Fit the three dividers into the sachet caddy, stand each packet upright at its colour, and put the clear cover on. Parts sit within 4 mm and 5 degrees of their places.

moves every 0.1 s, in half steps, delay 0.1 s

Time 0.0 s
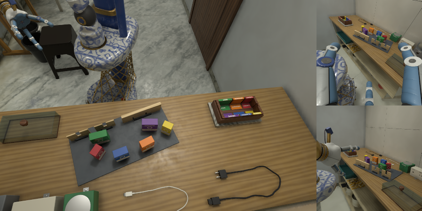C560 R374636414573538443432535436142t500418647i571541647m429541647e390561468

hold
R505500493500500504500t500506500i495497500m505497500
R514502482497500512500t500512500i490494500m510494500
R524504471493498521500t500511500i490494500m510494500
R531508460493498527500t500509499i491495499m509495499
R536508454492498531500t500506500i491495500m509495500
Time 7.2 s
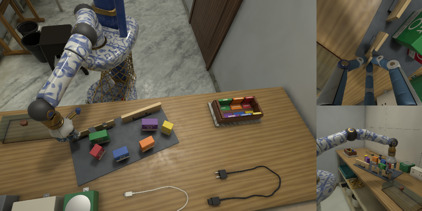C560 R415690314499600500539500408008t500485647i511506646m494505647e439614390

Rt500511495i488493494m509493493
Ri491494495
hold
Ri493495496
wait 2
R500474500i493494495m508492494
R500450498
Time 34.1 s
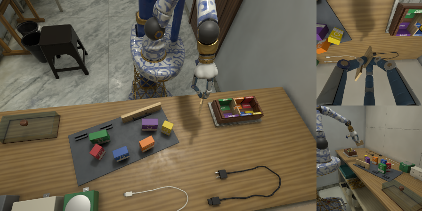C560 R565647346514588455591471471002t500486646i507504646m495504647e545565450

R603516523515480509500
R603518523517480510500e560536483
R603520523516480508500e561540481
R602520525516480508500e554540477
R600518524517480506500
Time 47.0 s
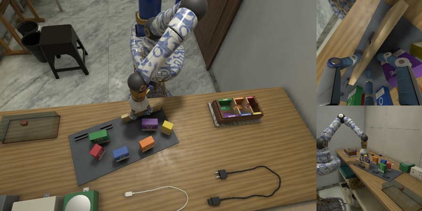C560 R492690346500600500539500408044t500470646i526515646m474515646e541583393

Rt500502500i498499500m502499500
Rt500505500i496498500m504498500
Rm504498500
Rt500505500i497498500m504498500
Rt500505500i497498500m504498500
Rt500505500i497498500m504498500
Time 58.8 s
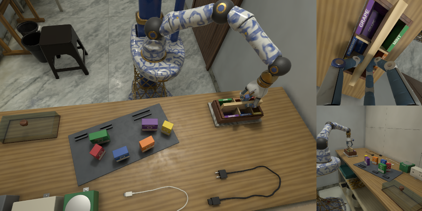C560 R629678358498600497489502599007t500478646i506504645m495504646e582602424

R500508500
R500510500
R500510500
R498510499
R500510500
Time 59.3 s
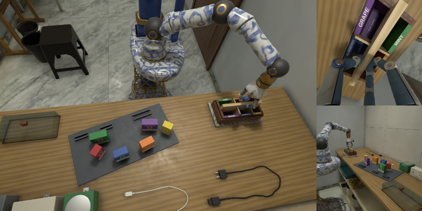C560 R629681358498600497489502599007t500478646i506504645m495504646e582603424

R500510500
R500510500
R498510499
R498512499
R498512499
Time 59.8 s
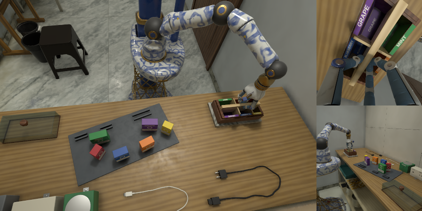C560 R629684358498600497489502599007t500478646i506504645m495504646e583604424

R498510499
R500498500
hold
hold
hold
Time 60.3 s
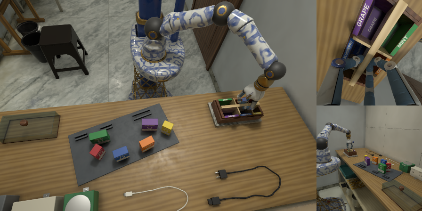C560 R629685358498600497489502599007t500478646i506504645m495504646e583605424

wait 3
R500502500
R500506500503500499500
R500506500505500499500
R500502500504500500500
hold
hold
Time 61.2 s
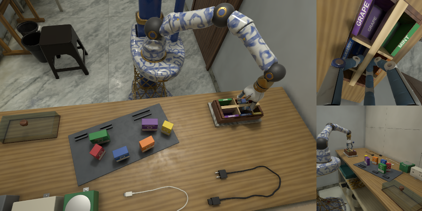C560 R629686358498600500489500599007t500478646i506504645m495504646e583605422

hold
R501500498
R499502497503500499500t500518492i480488485m521487484
R499502497t500506498i493496496m508495496
R499502497500500500500t500499500i501500500m499500500
Rt500499500i501500500
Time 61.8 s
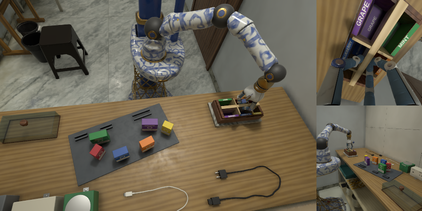C560 R629685358498600501489499599008t500477646i506504646m495504647e583606421

Rt500498500i501500499m499500499
Rt500498500i501500499m498500499
Rt500494500i506502500m494502500
Rt500496500i513506500m487505499
Rt500499500i514506500m484506499
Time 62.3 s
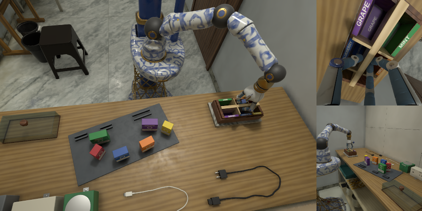C560 R629686358498600501489499599016t500473646i509507646m492507646e583606421

Rt500502500i508504501m488505500
R502496501t500503500m489504501
R502480501t500504500m490503502
R502460501t500504500
R497444501t500503500i500499500m497501502
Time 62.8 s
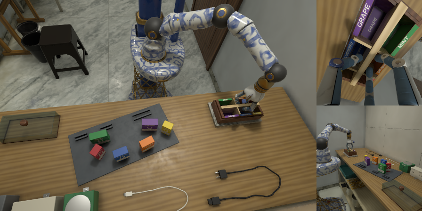C560 R629684357498600501489499599033t500474646i520512646m479512645e582605421

R492440498498504499500i499499500m504499501
R479440492495514497500
R466446486490522494500i499500500m505498500
R455456482488526493500
R451470480488528493500
